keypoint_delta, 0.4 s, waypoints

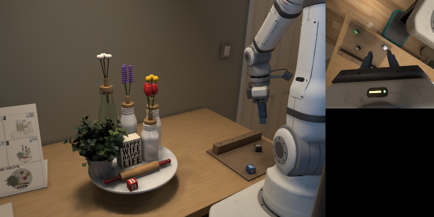R 356 366 837, 19 98 -9, -41 -1 -91, 42. Base. Camera 591, 0 37 93, 100 0 0

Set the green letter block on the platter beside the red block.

R591549545498503481451504517 B500500500
